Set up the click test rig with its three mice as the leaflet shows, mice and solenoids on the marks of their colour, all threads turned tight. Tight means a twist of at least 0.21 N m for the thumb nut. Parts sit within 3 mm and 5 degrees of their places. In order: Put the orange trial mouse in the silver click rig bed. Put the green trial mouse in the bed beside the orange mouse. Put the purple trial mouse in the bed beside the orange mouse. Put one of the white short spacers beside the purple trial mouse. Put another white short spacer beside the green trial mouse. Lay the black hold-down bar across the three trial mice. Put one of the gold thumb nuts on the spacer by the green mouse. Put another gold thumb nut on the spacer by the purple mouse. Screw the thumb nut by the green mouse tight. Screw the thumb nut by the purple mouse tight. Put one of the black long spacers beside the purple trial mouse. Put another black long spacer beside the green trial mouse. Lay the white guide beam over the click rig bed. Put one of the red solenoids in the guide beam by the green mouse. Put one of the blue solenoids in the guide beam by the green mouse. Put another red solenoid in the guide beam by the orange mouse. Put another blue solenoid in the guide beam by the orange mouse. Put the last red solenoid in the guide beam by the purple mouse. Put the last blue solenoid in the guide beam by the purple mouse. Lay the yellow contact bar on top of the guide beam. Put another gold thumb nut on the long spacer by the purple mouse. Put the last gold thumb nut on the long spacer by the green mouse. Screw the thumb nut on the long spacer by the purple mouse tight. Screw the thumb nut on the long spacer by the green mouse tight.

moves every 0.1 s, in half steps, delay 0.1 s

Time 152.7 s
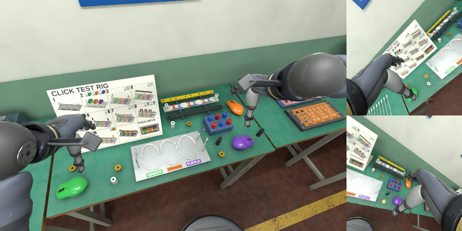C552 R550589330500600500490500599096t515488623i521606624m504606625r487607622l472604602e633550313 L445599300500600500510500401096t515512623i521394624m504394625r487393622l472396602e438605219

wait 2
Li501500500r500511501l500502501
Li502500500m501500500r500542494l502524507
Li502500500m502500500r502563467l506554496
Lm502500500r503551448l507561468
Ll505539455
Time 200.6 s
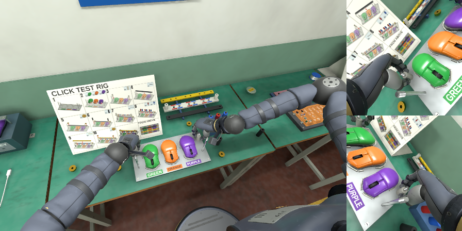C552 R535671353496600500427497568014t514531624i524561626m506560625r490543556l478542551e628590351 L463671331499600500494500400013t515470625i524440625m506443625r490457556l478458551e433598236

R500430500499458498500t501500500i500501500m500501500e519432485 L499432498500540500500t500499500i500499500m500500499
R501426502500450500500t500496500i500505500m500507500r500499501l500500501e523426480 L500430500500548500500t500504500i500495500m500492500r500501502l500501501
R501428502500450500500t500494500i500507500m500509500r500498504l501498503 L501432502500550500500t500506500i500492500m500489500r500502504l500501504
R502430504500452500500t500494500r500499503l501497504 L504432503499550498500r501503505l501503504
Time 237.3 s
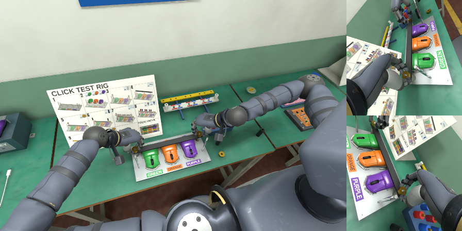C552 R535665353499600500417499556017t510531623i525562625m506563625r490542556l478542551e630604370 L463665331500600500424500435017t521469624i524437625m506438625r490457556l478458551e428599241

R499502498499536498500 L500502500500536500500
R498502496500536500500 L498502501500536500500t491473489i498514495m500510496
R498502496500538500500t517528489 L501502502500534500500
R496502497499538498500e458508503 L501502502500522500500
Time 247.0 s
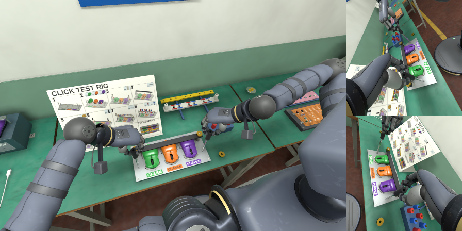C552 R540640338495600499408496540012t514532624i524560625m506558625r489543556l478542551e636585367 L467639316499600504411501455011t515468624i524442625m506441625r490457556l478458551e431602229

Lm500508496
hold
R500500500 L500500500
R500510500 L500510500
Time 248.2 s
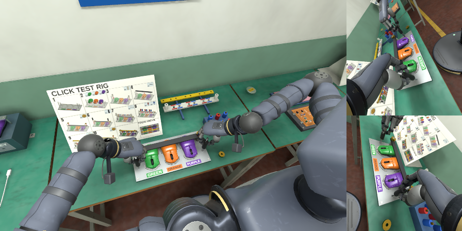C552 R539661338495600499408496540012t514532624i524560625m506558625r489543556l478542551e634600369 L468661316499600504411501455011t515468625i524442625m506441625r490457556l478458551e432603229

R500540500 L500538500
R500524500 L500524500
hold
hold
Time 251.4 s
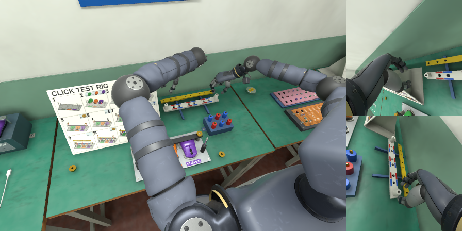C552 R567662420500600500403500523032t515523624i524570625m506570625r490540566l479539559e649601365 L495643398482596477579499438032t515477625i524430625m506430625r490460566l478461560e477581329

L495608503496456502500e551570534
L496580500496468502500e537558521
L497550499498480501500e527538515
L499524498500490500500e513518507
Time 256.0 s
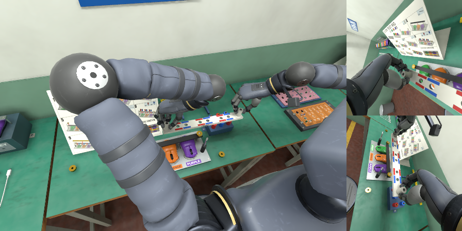C552 R566625350499600502403498523010t515534624i523561625m507557625r490542556l478542551e669577349 L494624329485595473591502459010t515465624i525439625m506441624r490458556l478458551e459545293

R404506446498500501500 L404506446
R399522462e379464553 L399520462e422546413
R415542474 L415540474e439550435
R442562482 L443562483e454558471
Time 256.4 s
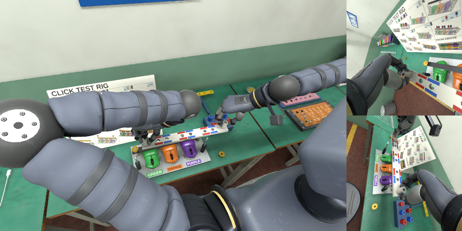C552 R549627340498600501403498523010t515534624i523561626m507557625r490542556l478542551e650571359 L477625319486595472591502460011t515466624i524439625m505441624r490457556l478458551e446552278

R470566491 L470566491e470552500
R488554500t500518494m499492497r500501500 L490552499
R498534501 L500532500501500502500
R502514499
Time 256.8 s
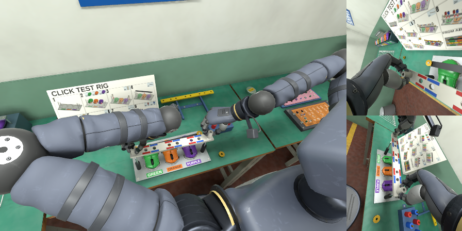C552 R540640337498600501403498523010t515534624i523561625m506557626r490543556l478542551e636576365 L468639317485595472591502460011t515465624i524439625m505441624r490457556l478458551e439563276

L502502499
hold
hold
R500500504 L502502499
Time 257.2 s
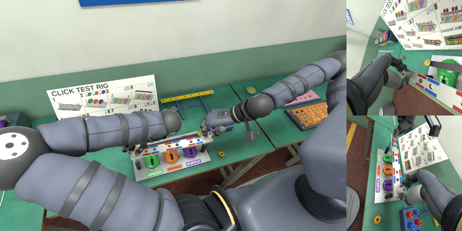C552 R540641337498600501403498523010t514534624i523561625m506557626r490543556l478542551e636576365 L468640316485595472591503460011t515465624i524439625m505441625r490457556l478458551e439563276

R499496507502498499500 L504504498502498499500
R499498507501496497500 L504508498501496497500
R500504504 L502508499
R501510502 L500508500
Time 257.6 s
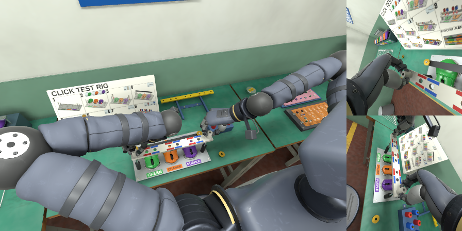C552 R540641338499600502402499522010t514534624i523561625m506557626r490543556l478542551e636576365 L469641316486595472592502461011t515465624i524439625m505441625r490457556l478458551e438563277

R500510500 L500508500
R502510499 L500508500
hold
L500502500
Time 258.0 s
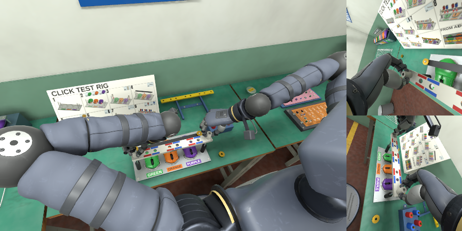C552 R540643338499600501402499521010t514534624i523561626m506557626r490543556l478542551e636578366 L468643316487595472592501461011t515465624i524439625m505441625r490457556l478458551e438564278

R500500500
hold
R500504500 L502502499
R500520500 L502520499i498512496m501506498
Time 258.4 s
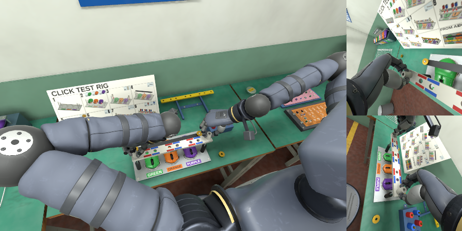C552 R540644338499600501402499521010t514534624i523561626m506557626r490543556l478542551e636578366 L468643316487595472592502461011t515465624i524439625m505441625r490457556l478458551e438564278

R500540500 L500540500
R500554500 L500554500
R501564497e488542511 L501560502
R504566498t506519494m500495498e486538508 L502554504t506487495i498511496
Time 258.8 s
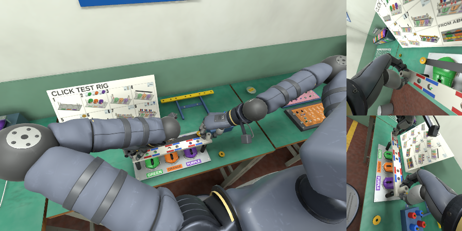C552 R539649339497600502402497521006t509535623i523559624m506552624r490543556l478542551e635583367 L468652316486595472592502462009t511464623i524438625m506441625r490457556l478458551e438568283

R506574499 L504546503t507484495i499508498m499506497
R500560500 L501538506
R500510496500498500500t507513496i498488496m500497498
Rt506514495m500497498
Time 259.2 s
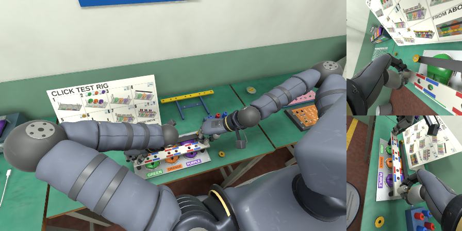C552 R540659339499600501402499522002t510538623i523561625m506550623r490543556l478542551e634589369 L468659316486595471592502462009t511465624i524440625m505442625r490457556l478458551e438572286

L503496501
Rt505511497i499491497m500497499 Lt504488496i499507498m500504498
Rt502504499i500497499m500499500 Lt501496499i499503500m500501500
R502492495t500499500i500501500m500501500 L504492503t500501500i500499500m500499500
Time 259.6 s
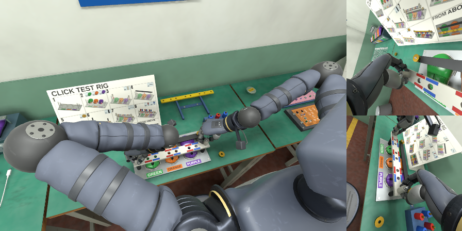C552 R540659339499600502402499521002t509538623i523561625m506550623r490543556l478542551e634589369 L468659316486595472592502461009t511464624i524438625m505442625r490457556l478458551e438572286

R502474495t500498500i500502500m500502500 L502474504t500502500i500498500m500498500
R501452497500500500500t501497500i500503500m500504500 L500452504t500503500i500497499m500497499
R505430504500504500500t501496500i500504500m500505500 L494430519t501504500i500496500m500497499
R510422515500510500500t502496501i500503500m500509501r500499502l500499501 L485418535t502504500m500497499r500501502l500501501
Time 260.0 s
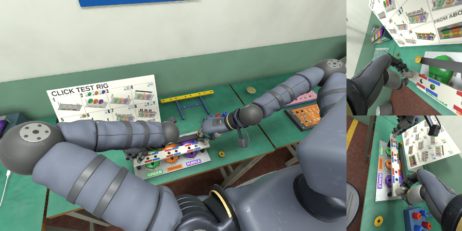C552 R540652339499600502402499522008t509535623i523564626m506553623r490543556l478542551e636582367 L468652317487595472592502461016t510468624i524435625m505438625r490457556l478458551e438568281

R519444535500510500500t503490501i500507500m500514501r500500504l500499503 L476422552504510498500t503509500i500494500m501492500r500503503l500500503
R527478554498510501500t504491501i500504500m500512502r500499503e551486481 L472436561507522496500t503507500i500496500r500502506l500501503
R537516571497510499500t504493501m500508501r500498506l501499506 L473454554511538494500m501495501r500501504l501502506
R543544582499512498500r500498505 L478468544515550490500r500500503e467548427
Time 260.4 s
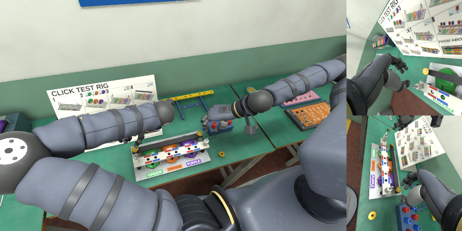C552 R545643347499600501404499529028t513526624i523570626m506568625r490542560l478541554e646579363 L463636328486596477587501451030t514476624i524430625m506431625r490460560l478459554e436566271

R543562579500512500500r500499505l500500503 L481474536516554487500t501501500r500500502l500500503e460578419
R537564571500512500500r500500502l500500502 L478474535515554485500r500500502l500500502e470576421
R527552554500510500500r500500502 L477476538513556486500r500500502
R519534535500506500500 L480480538510554485500r500500502
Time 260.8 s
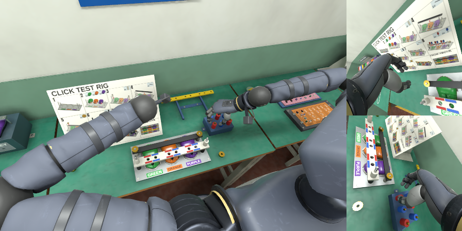C552 R553654362499600501407499536031t514524625i523570626m506569625r490540565l478540558e654586361 L459631336489599491566500424032t515477624i524430625m506430626r490460563l478460558e430578258

R511516517l501499501 L482486533508546486500r500500502
R503504505 L483492528507538487500
L489500517504526491500
L495506507503514496500
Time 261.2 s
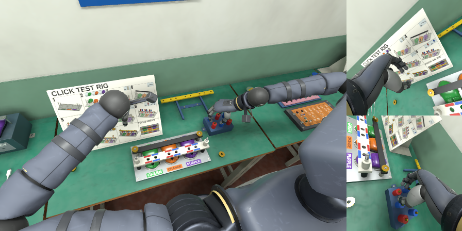C552 R555659367499600500408499539031t514524625i523570626m506569625r490540566l479539560e656588361 L456628344498600499536500407032t515477624i524430625m506430626r490460565l478461559e429586249

L499504503502506499500
hold
hold
hold
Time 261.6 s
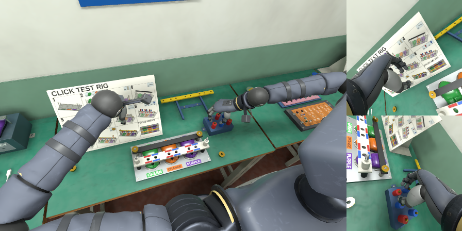C552 R555658367499600501408499539031t514524625i523570626m506569625r490540566l479539560e656588361 L455628345499600500529501404032t515477624i524430625m506430626r490460566l478461559e428587248

R497518499
R496536500499502498500t501506500i500495500m500496500
R498542501i500494500
R500534500t500506500i500494500m500495500
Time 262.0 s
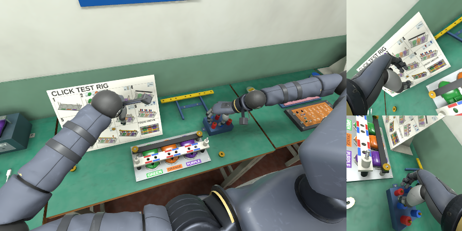C552 R555664367500600500408500540023t515528625i523567626m506567625r490540566l479539560e654592362 L455628345499600500529500404032t515477624i524430625m506430626r490460566l478461559e428587248

R500520500t500505500i500494500m500495500
R500506500t500505499i500494499m500495500
Rt500501499m500495500
Rt500504499i500497499m500499500
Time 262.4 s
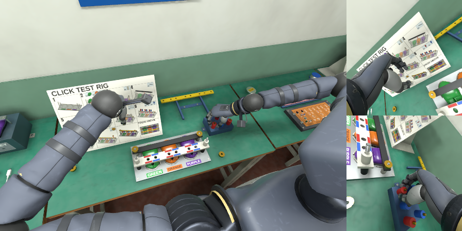C552 R555667367500600500408500540016t515531625i524562626m506562625r490540566l479539560e654594362 L455628345499600500529501404032t515477624i524430625m506430626r490460566l478461559e428587248

Rt501509498i500496499m500499499r500500498l500500499
Rt501514496i499495498m500497498r500500497l500500497
Rt502514496i499494498l501500497
Rm500495498r500500497
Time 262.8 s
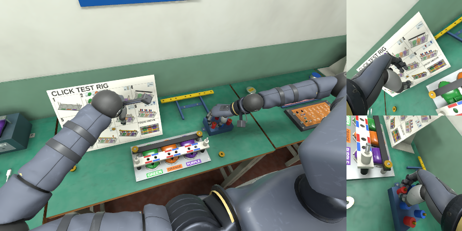C552 R555667367500600500408500540015t515532624i524562625m506562625r490540564l479539558e654594362 L455628345499600500529500404032t515477624i524430625m506430626r490460566l478461559e428587248

Ri499492498r500500497l501501497
hold
R500496500r500500497l500500498
R500476500i498493498r500501497l500500498
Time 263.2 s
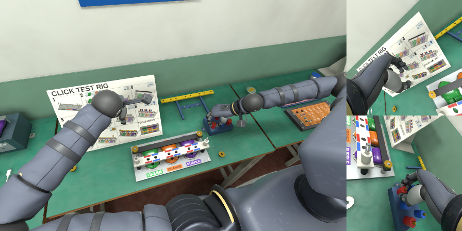C552 R555667367500600500408500540014t515533624i525562626m506562625r490540560l479540555e654594362 L455628345499600500529500404032t515477624i524430625m506430626r490460566l478461559e428587248

R500456500e506468494
R499444498e503460494
R496438497r500501498l500501498
R484432488
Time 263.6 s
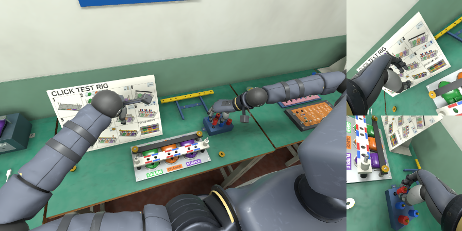C552 R554656367500600500408500540014t515533624i524562626m506562625r490541558l479540553e655586361 L455628345499600500529501404032t515477624i524430625m506430626r490460566l478461559e428587248

R467432477
R440442462r499501499l500501499e445458517
R420456450e415464524
R408474441500500500500e398474526
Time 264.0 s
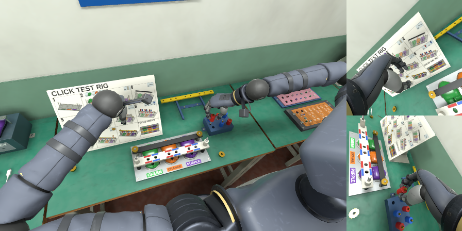C552 R545644361500600500408500540014t515533624i524562626m506562625r490542556l478541551e648580362 L455628345499600500529500404032t515477624i524430625m506430626r490460566l478461559e428587248

R404486438499500503500e388480521
R403494439e382488515
R404498438e377490504
R403502437
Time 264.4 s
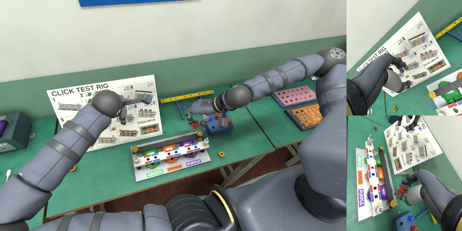C552 R524641348499600500408500540014t515533624i524562626m506562625r490542556l478542551e624575367 L455628345499600500529500404032t515477624i524430625m506430626r490460566l478461559e428587248

R403502437
R402500438
R403500437e388500470
R403502437e395526471
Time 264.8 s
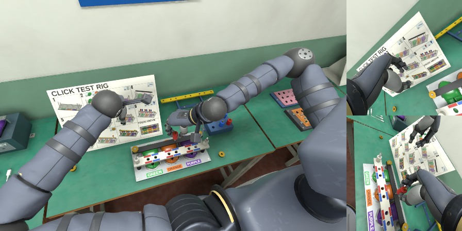C552 R503642334500600500408500540014t515533624i524562626m506562625r490542556l478542551e598575365 L455628345499600500529500404032t515477624i524430625m506430626r490460566l478461559e428587248

R407506439502500504500e402574476
R415510444e413592475
R427514454e424564466
R451520470t503511497i498492497m500495497r500501499
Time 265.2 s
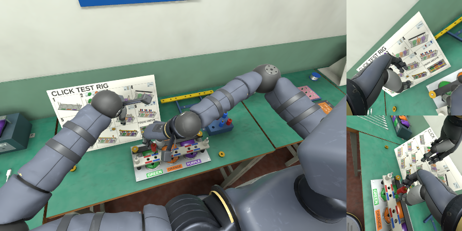C552 R481644321499600500408499540014t515533624i524562626m506562625r490542556l478542551e572590357 L455628345499600500529500404032t515477624i524430625m506430626r490460566l478461559e428587248

R478524485e476526486
R495516496e495526498
Re501512502
hold
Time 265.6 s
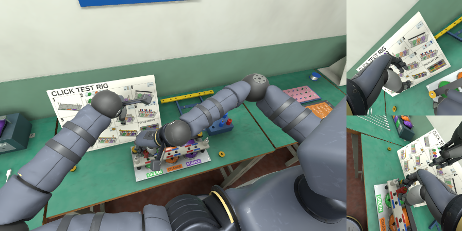C552 R478647319498600500408498540014t516532624i524562625m506561624r490543556l478542551e569594355 L455628345499600500529501404032t515477624i524430625m506430626r490460566l478461559e428587248

hold
hold
R500502500500498500500
R502504504
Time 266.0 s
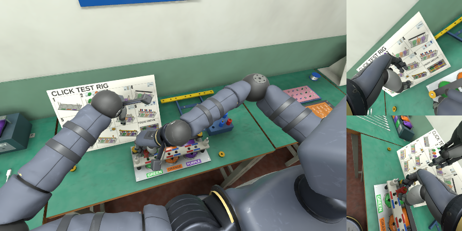C552 R478648319498600500408498539014t516532624i524562625m506561624r490543556l478542551e569594355 L455628345500600500529500404032t515477624i524430625m506430626r490460566l478461559e428587248

R502508504t501512497i499492498m500496499
R502510499e501518502
R501510497
R500508500
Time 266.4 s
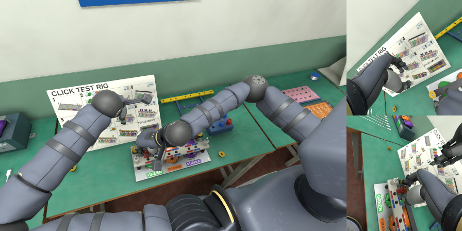C552 R479649319498600500408498539014t516532625i524562626m506561625r490543556l478542551e569596355 L455628345499600500529501404032t515477624i524430625m506430626r490460566l478461559e428587248

hold
hold
hold
R502516499e503530501
R502532499e503550501
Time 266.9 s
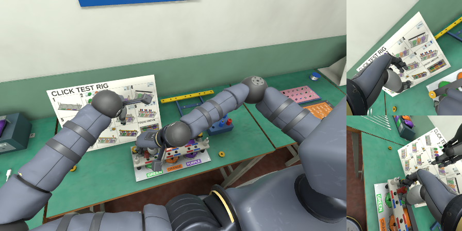C552 R478650319498600500408498539014t516532625i524562626m506561625r490543556l478542551e570600356 L455628345500600500529500404032t515477624i524430625m506430626r490460566l478461559e428587248

R500538500e502546499
R500530500e500542496
R501518497
hold
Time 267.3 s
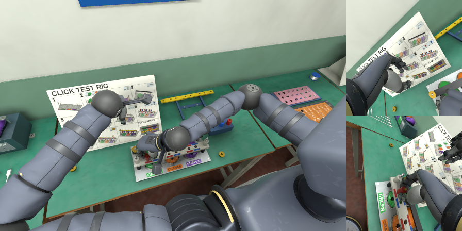C552 R479657319498600500408498539014t516532625i524562626m506561625r490543556l478542551e570607355 L455628345499600500529500404032t515477624i524430625m506430626r490460566l478461559e428587248

hold
hold
R501498502499500498500t500506498i499496499m500498499
R501494502t500499500i500499500m500499500
R500476500t500498500i500502500m500502500
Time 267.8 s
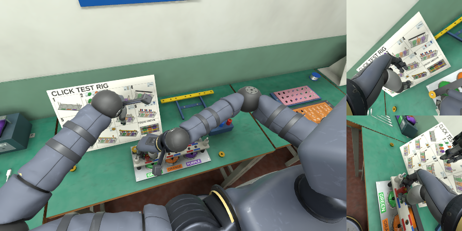C552 R479658319499600500408499539015t516532625i524562626m506562625r490543556l478542551e570608355 L455628345499600500529500404032t515477624i524430625m506430626r490460566l478461559e428587248

R503460501t500498500i500503500m500503500
R515462510500502500500t500497500i500504500m500504500
R531472524500504500500t500495500i500506500m500505500r500499502l500499501
R554486544500508500500i500504500r500498506l501497503
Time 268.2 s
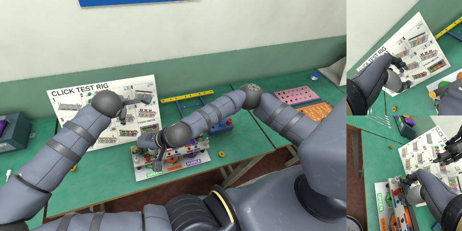C552 R481651320499600500408499540022t515528625i524566626m506565625r490543556l478542551e573605357 L455628345500600500529501404032t515477624i524430625m506430626r490460566l478461559e428587248

R571496559500510500500r500499504l501498505e573498542
R584504570500510500500t500498500i499502500m500502501r500497504e588498543
R591508573499512498500r500499505l500500502e597502540
R592510572499512498500l500501503e603502534
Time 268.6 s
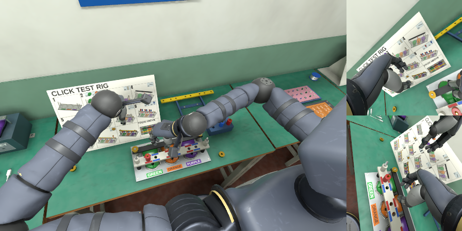C552 R494650331498600500411498545029t515525625i524569626m506568625r490541561l479539555e586605364 L455628345500600500529501404032t515477624i524430625m506430626r490460566l478461559e428587248

R591510573499512498500m500501500r500501504
R591510573499512498500l500500503
R591510573499512498500
R591510573499512498500e609498504
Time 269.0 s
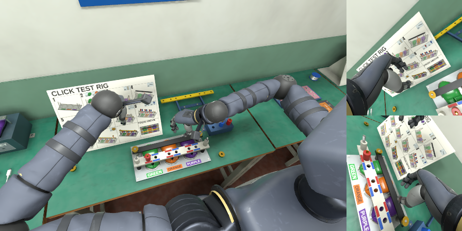C552 R514652347499600500416499554031t515524625i523570626m506570626r490540566l478540558e609606370 L455628345500600500529500404032t515477624i524430625m506430626r490460566l478461559e428587248

R591512573502512499500l501500501e607494496
R591512573502514499500
R591514573499514498500
R586516569499512498500
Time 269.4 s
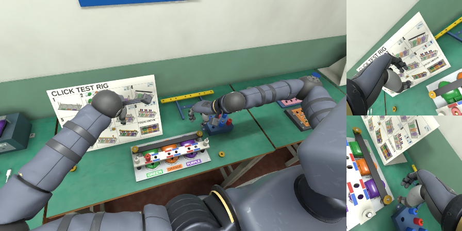C552 R534655363499600500421499561031t515524625i523570626m506570626r490540566l479539560e633606369 L455628345500600500529501404032t515477624i524430625m506430626r490460566l478461559e428587248

R576520563500510500500
R554530544500508500500
R530538525t500505500i500494500m500495500
R510540510t500506500i500493500m500494500e511512494
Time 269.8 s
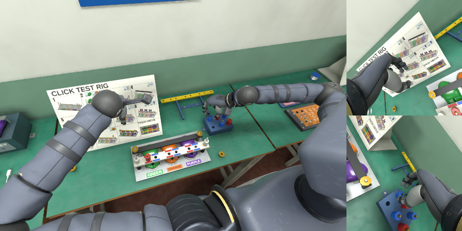C552 R551661377499600499426500568031t515524625i523570626m506570626r490540566l479539560e651609363 L455628345499600500529501404032t515477624i524430625m506430626r490460566l478461559e428587248

R504536503t500506500i500493500m500494500
R500520500t500505500i500493500m500494500
R500508500t500505500i500493500m500494500
Rt500500499m500499499
